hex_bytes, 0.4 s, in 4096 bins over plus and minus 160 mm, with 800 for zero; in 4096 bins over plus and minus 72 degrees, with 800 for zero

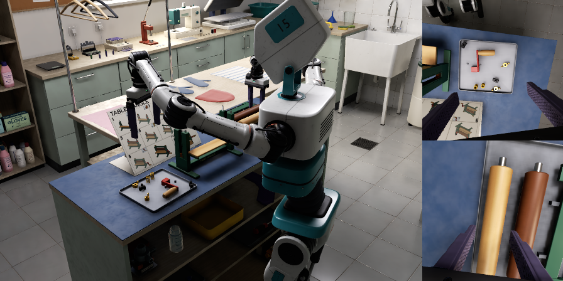R 227 826 2094, 1 100 0, -71 1 70, 64. L -256 633 1412, 0 100 0, -49 0 -87, 128. Base. Camera 922, -1 44 90, 100 2 0

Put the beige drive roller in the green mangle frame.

80080DABD8008008007F9800800800800800800000800800800
